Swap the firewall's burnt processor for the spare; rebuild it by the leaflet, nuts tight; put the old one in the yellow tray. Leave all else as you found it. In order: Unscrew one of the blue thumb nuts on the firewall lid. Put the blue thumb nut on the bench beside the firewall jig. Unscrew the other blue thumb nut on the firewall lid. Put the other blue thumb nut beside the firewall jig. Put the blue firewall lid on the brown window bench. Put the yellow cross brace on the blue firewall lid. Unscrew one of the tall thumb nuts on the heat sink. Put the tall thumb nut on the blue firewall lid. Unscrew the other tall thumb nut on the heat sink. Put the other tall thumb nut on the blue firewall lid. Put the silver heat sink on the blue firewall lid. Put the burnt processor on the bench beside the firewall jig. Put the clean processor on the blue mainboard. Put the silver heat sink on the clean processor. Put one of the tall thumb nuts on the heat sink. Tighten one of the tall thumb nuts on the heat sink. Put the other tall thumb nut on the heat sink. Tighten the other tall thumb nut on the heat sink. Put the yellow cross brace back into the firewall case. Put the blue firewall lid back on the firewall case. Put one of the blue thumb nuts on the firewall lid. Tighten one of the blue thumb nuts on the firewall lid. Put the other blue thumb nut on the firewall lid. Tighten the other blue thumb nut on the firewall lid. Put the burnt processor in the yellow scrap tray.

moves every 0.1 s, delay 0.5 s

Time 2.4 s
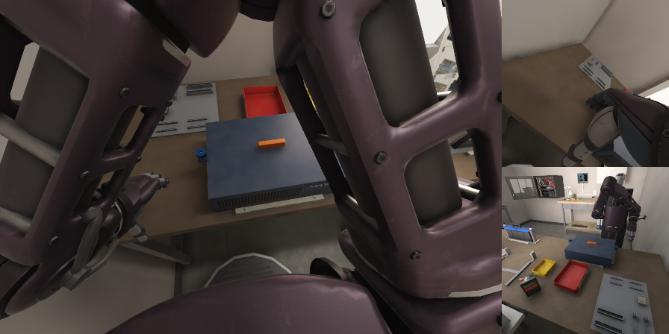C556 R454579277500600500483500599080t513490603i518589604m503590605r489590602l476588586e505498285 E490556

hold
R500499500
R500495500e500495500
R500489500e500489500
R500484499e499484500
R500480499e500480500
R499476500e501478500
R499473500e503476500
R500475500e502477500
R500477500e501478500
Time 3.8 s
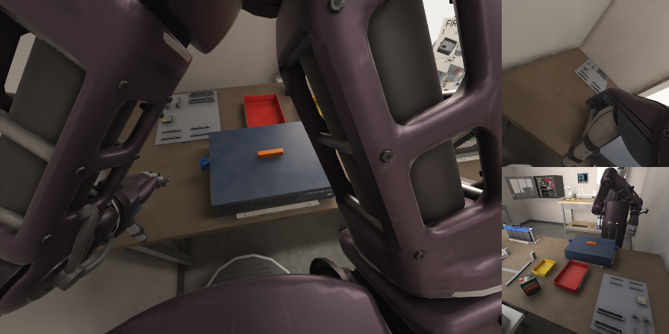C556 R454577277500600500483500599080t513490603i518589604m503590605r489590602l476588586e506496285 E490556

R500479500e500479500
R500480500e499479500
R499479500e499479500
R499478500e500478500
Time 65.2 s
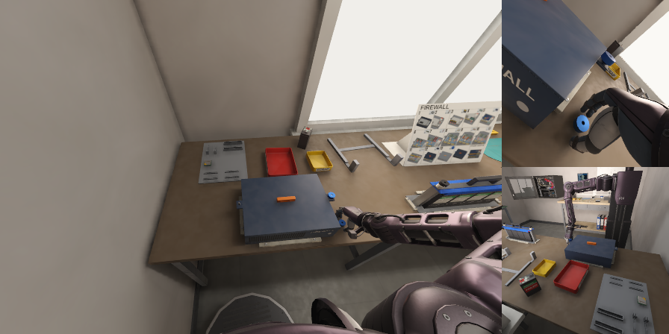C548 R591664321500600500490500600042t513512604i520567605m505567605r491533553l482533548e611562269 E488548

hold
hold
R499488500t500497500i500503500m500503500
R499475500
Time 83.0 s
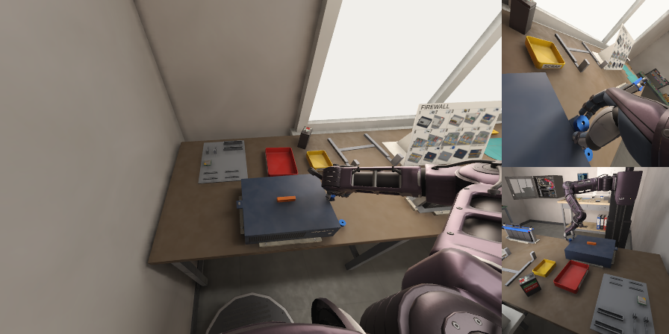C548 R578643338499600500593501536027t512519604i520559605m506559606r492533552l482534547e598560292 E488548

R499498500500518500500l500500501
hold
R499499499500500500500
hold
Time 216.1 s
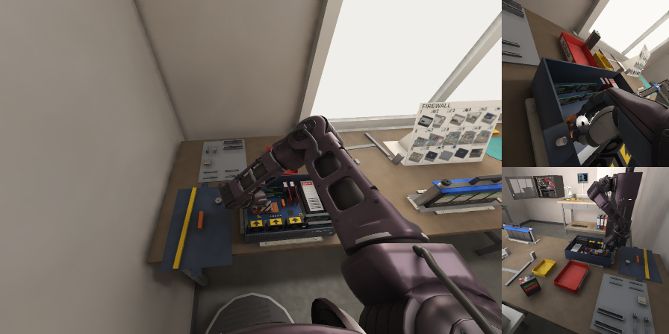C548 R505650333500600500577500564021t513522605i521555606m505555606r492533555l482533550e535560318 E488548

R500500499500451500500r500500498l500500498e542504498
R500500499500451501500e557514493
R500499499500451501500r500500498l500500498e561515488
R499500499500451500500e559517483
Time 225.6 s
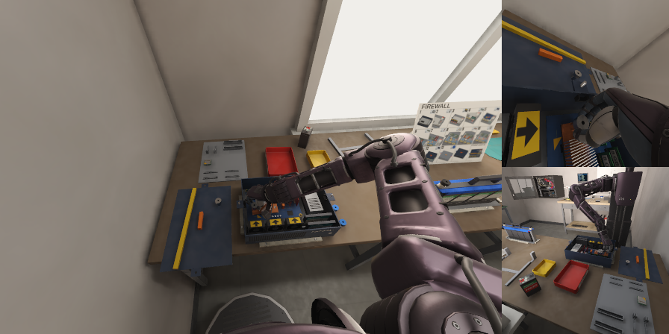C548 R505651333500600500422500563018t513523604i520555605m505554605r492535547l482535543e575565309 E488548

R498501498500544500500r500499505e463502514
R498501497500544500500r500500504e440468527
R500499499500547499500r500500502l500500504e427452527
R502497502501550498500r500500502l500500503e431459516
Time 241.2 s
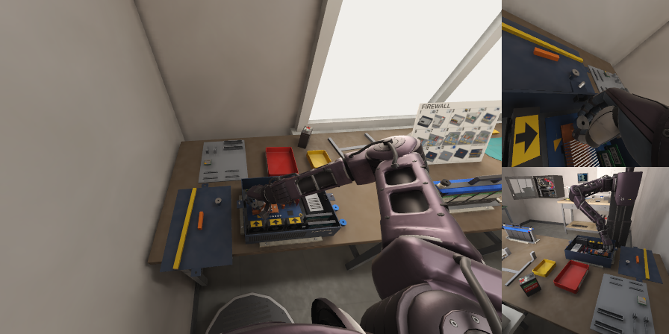C548 R505650333500600500436500577021t513522605i521555606m505556605r491535547l482535542e576570308 E488548

R499499500500548499500r500499506e426451527
R501497502501549498500m501500500e432461515
R501497501501548498500l501500501e445477505
R501498500500534499500t499499500r500500502l501500501e466489501
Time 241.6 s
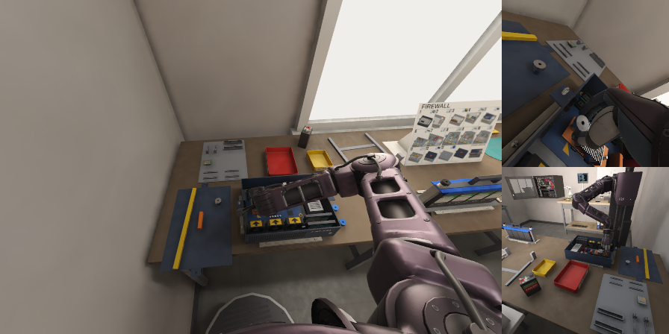C548 R505650333499600499499501600027t513520605i520559606m505560605r491535548l482535543e565577311 E488548

Rl501500501
R500499500500503500500l500500501
Rl500500501
Rt500504500i500495500m500496500l500500502
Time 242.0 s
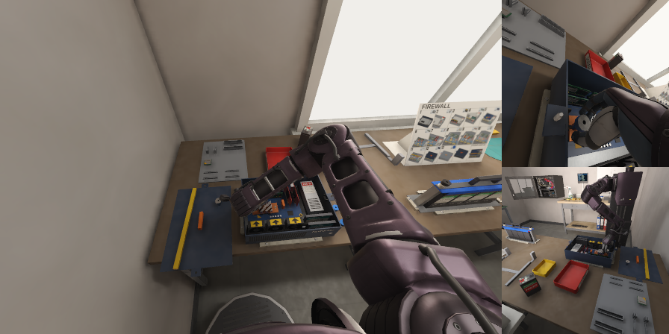C548 R505651333499600500562501578028t513519604i520560606m505560605r491534554l481533547e539562318 E488548

R499500499t500505500i500494500m500495500
Rt500505500i500494500m500495500
R499500499500499499500t501500500i500494500m500495500
Rt500504499i500497499m500498499
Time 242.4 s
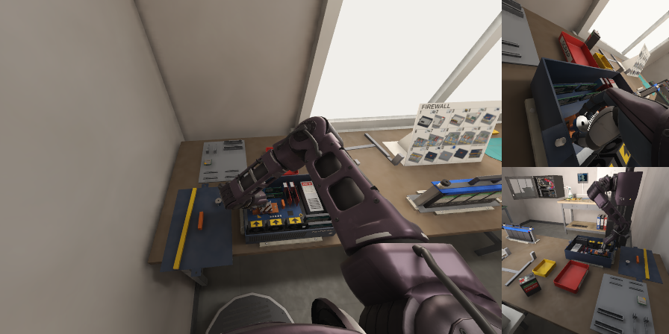C548 R505650333499600500578501563028t512519604i520560606m506560605r491534555l482533548e535561318 E488548

Rt501510497i499495498m499496498r500500498l500500499
R499500498500498500500t501516495i499493497m499494497l501500498
R499499499500484500500r500500497
R500499499500465500500i498492498m500493498l501500498e509488501
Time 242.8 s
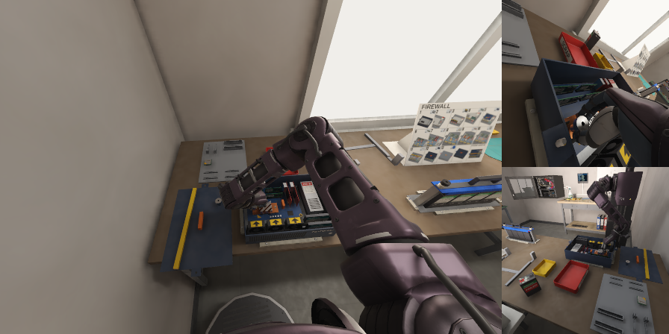C548 R505650333500600500578500563021t512522605i520555606m506556606r491534555l482533549e535561318 E488548

R500499499500454500500t501514496m500493497r500500498l500500498e522490501
R500500498500452500500r500500498l500500498e542503499
R500499498500451501500t500514496r500500498l500500498e558514494
R500499499500451501500e563517488
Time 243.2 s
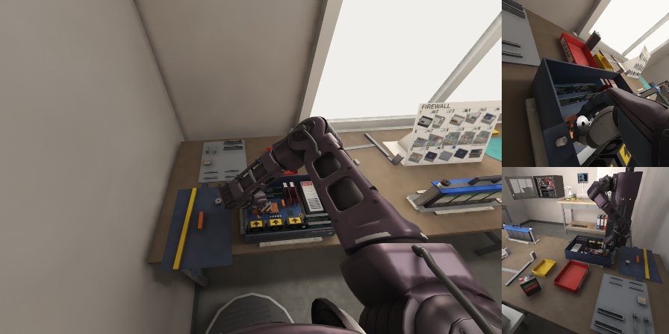C548 R505651333500600500575500566018t513524604i521554605m505555605r491534554l482533548e536560318 E488548

R500500499500451500500t499514496r500500498l500501498e560518483
R500500499500451500500e552514481
R500499499500451500500e544509481
R500499499500452501500t498514496r500501499l500501499e530502486
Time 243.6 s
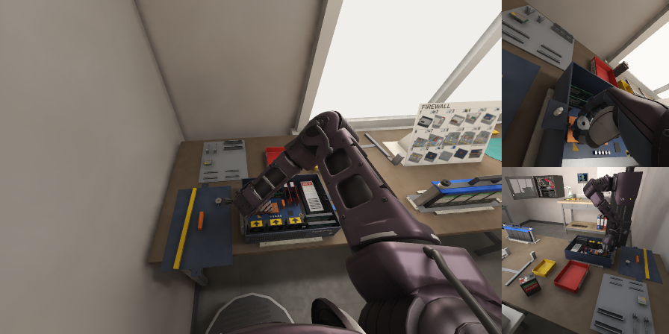C548 R505650333500600500520500598018t514524604i520554606m505555605r492533551l482533546e551560318 E488548

R500499500500467501500
hold
R500499500500497500500
Rt497512497i499493498m501494498r500501499
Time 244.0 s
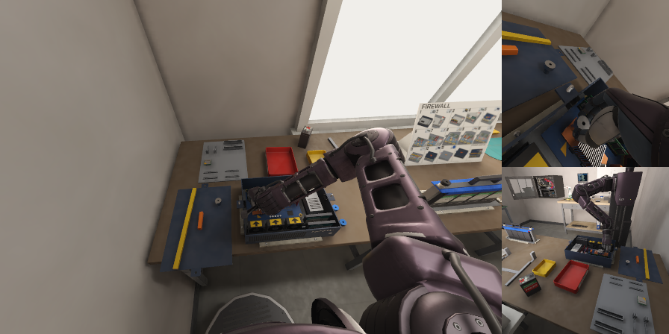C548 R505650333501600499451501587018t514524604i520554606m505555605r492533549l482534544e572565311 E488548

Rt497509497i500494498m501495498
Rt497508498i500495499m500496499
Rt499503499i499498499m500498499
R500500499500502500500t501500500i499501500m499500500r500499501
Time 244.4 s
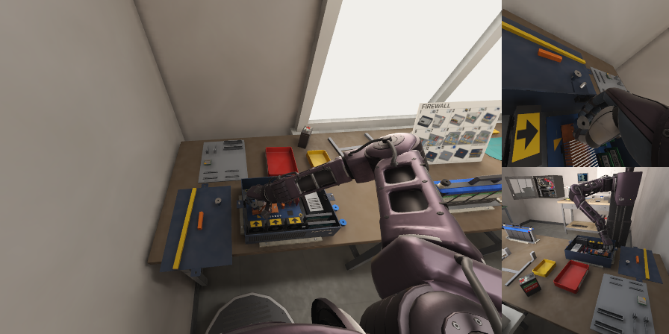C548 R505650333500600500422500563018t513524604i520554606m505555605r492534548l482535543e575564310 E488548

R500500499500517500500t501498500i499503500m499502500
R500500500500535500500t500496500i499504500m500504500
R500500500501546500500t500497500e493526498
R499499499501548500500i500503500m500501500l500500501
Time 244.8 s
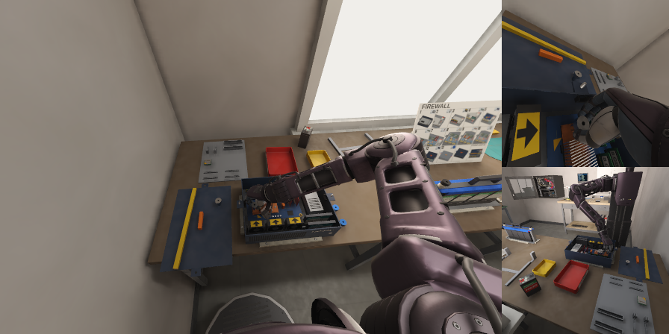C548 R505650333500600500422500562019t513523604i521554606m505555605r492535548l482535543e575564310 E488548

R497499499501547500500r500500502l500500502
R497500498500545500500r500501504l500499502e467509511
R497501497499544500500m501501500r500500504l501498504e445475525
R498500499500546499500l500499503e427452529
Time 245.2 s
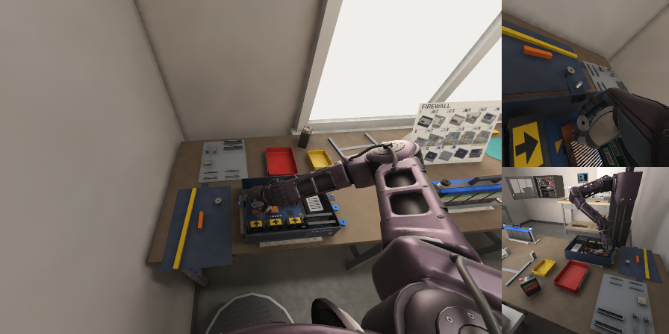C548 R505650333500600499447501585025t513520604i519558606m505559605r492534548l482535543e574572308 E488548

R500498502501549498500r500500502l500500503e428456519
R501497502501549498500r500500502e441471508
R501498500500539499500l501499502e461484502
R500498499500520499500l500500501
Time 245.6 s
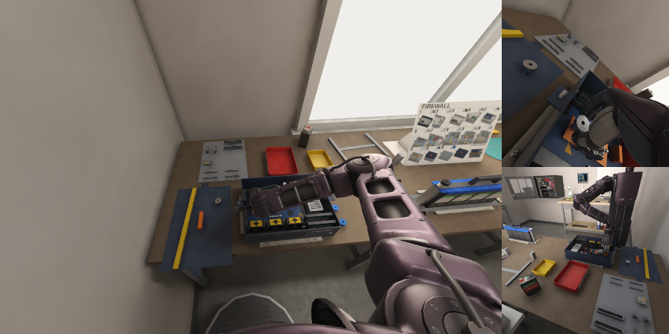C548 R505651332499600499511501599028t513519604i519560606m505559605r492535551l482534545e560574314 E488548

Rr500500501l500500501
hold
hold
R499500500t500505500i501494500m500495500
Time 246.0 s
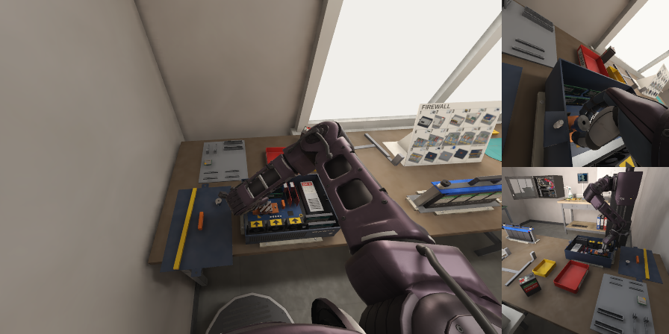C548 R505650333500600500571500571028t513519604i519560606m506560605r492534554l482533549e537560318 E488548

hold
Ri500493500m500495500
R500500499500499500500t500499500i500493500m500495500
Rt500503499i499497499m500499499
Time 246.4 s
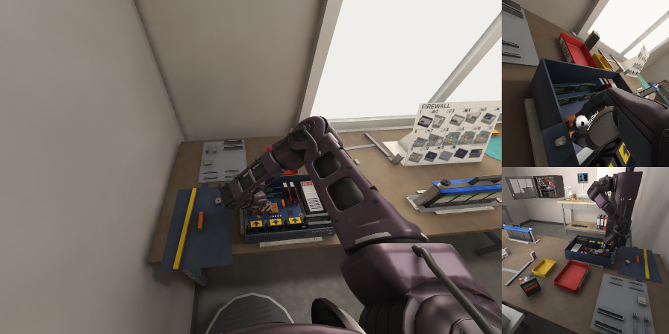C548 R505650333500600500578500563028t513519604i519560606m506560605r492534555l482533550e535561318 E488548

R499500499500496500500t500509498i499495498m499497499r500500499l501500499
R498500499500480500500t501516496i499494497m499496498r500500497l501500498
R499499499500463500500t501516496i499492498m500494498e510488501
R500499498499453500500i499491498r500500498l500500498e527491501
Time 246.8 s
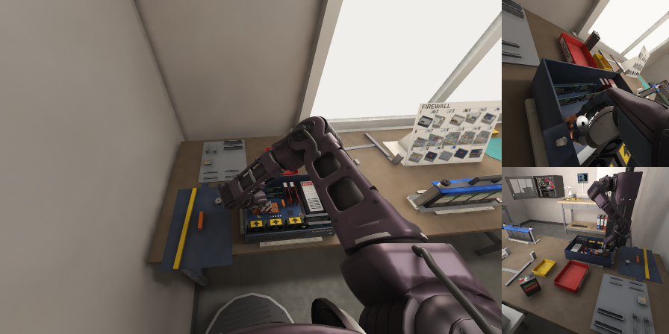C548 R505650333500600500577500563021t513522605i520555606m506555606r492534555l482533550e535561318 E488548

R500500498499452500500m500493498r500500498l500500498e544505498
R500500499500452501500i498491497m500493497r500500498e557515493
R500500499500452501500r500500498l501501498e562518487
R500500498500451500500e559516483
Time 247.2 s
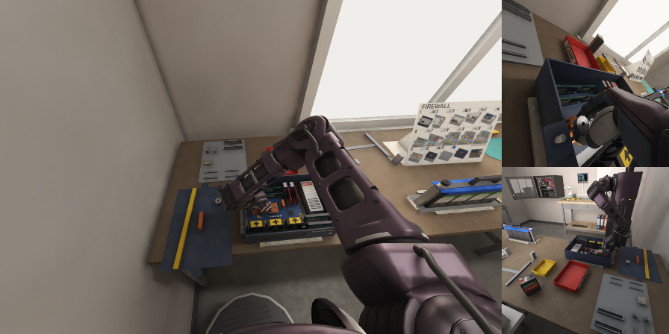C548 R505651333500600500563500577018t513523604i520554605m505554605r492534553l482533548e538558319 E488548

R500500498500451500500r500500498l500500498e550513481
R500500499500451501500e542510481
R500499499500455501500e525502488
R500499499500471501500t500514496r499501498l500501499
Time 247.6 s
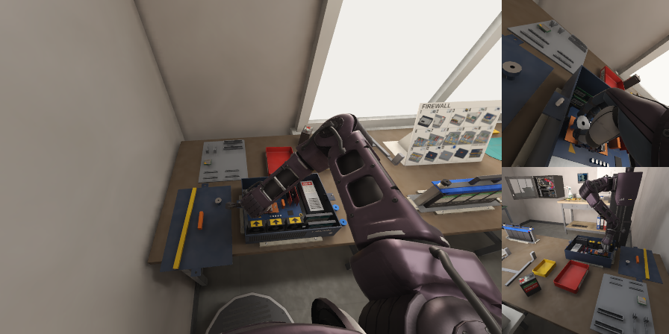C548 R505650333500600499498501600017t513523604i521553606m505554605r492534551l482533546e558562316 E488548

hold
hold
Rt499512496i498492497m500494498r500501499l500501499
Rt499509498i499494499m500496499
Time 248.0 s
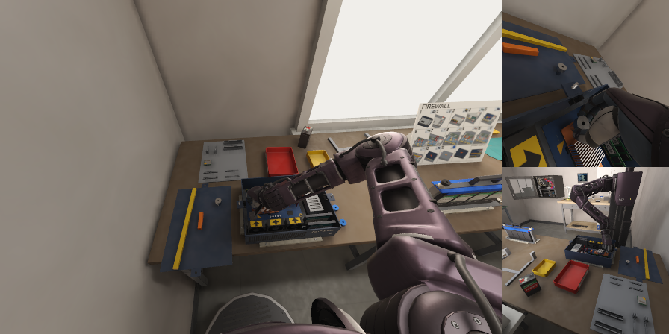C548 R505650333501600500434501575018t514524604i521554606m505554605r492534549l482533544e574565310 E488548

Rt500503500i500498500m500498500l500500501
R500499499500504500500t500499500i500501500m500501500r500499501l500499501
R499500499500520500500t500497500i500503500m500503500
R499500499500537500500t500496499i500504499m500504499
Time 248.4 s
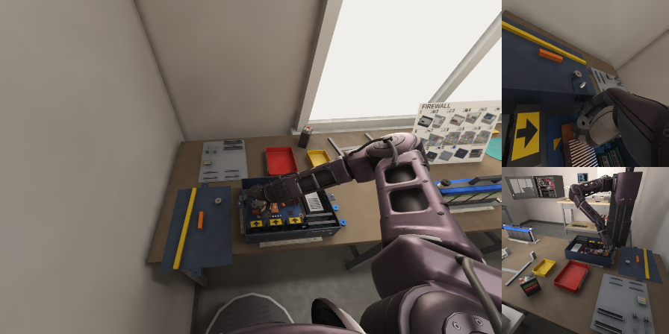C548 R505650333500600500422500563018t513524604i521554606m505555605r491535547l482535543e575564310 E488548

R500500499501547500500t500497500e490526499
R499499499501549499500t500499500i499504500r500500501l501500501
R498499500501546499500i499502500r500499503l500500502
R497500499500544500500r500499503l500499502e465504513
R497501498499545500500m500500501r500500505l501498503e441468527
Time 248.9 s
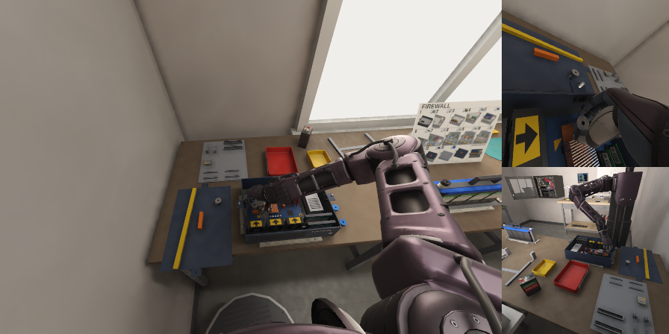C548 R505650333500600499435500576023t513521605i521556606m505557605r492535548l481534544e576570308 E488548

R499499500500546499500r500500504l501498503e426452527
R501497502501549498500e430459516
R501498501501549498500r500500502e443475506
R501498500500535499500l500500501e465488501
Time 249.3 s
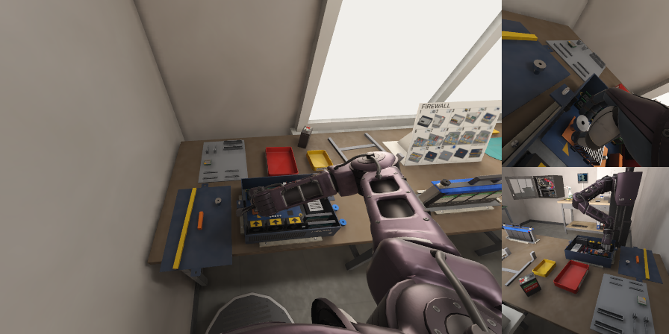C548 R505650333500600499498501600028t513519604i520560605m505559605r492534550l482534545e565577311 E488548

R500498500500516500500
R500499500500504500500
Rl500501501
Rt500502500i500498500m500497500
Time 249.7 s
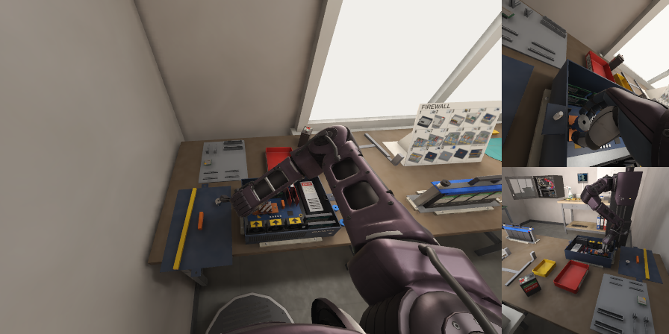C548 R505651332499600500561501579028t513519604i520560605m505559606r492534554l482532548e539562318 E488548

Rt500505500i500495500m500494500
hold
Rt499500500i500495500m500494500
Ri500495500m500499499
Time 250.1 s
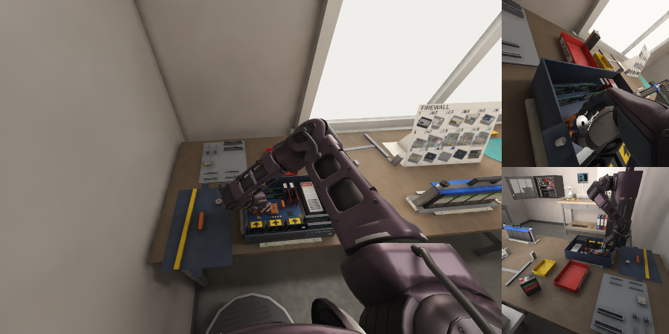C548 R505652333500600500578500563028t513519604i520560605m505559606r492534555l482532549e535562318 E488548

R499499499500499500500t500502500i499499500m500498499
R499499499500498500500t501509498i499498499m500496498r500500499l500500499
R499500499500485500500t501513497i499496498m500494498r500500497l501500498
R499500499500467500500e506489501
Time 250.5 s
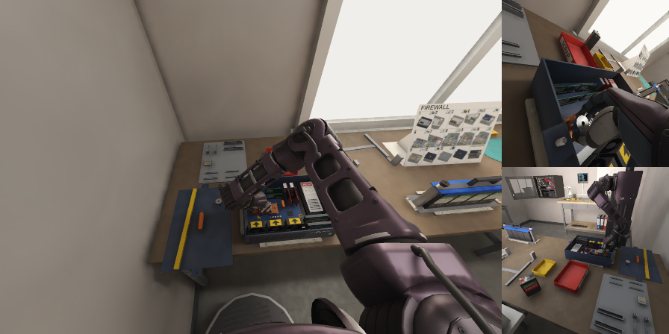C548 R505652333500600500578500563021t513522605i520556605m505555606r492534555l482533550e535562318 E488548

R499499499500455500500i499495499m500494498r500500498l501500498e519490501
R499499499500452500500r500500498l501500498e538501499
R499500499500452500500t501512497i499494499r500500498e554512495
R499500498500452501500t501513496i500493498m500493497r500500498l500500498e560517489
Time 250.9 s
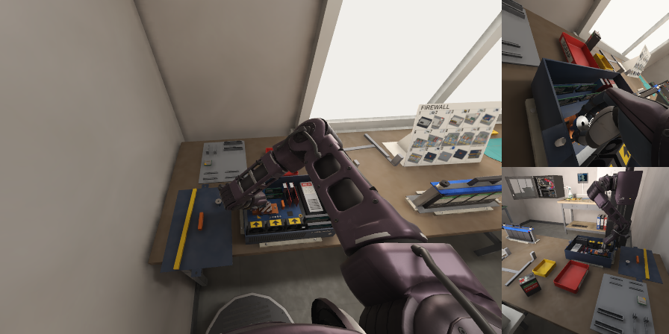C548 R505652333500600500575500566019t513522605i520555605m505554605r492534555l482533549e536561318 E488548

R499499498500452501500t501515496m500492497r500500498l500500498e560516484
R499499499500451500500i499492498r500500498e553514481
R499500499500451500500r500501498l500501498e544511481
R499499499500452501500t500515496e530503486
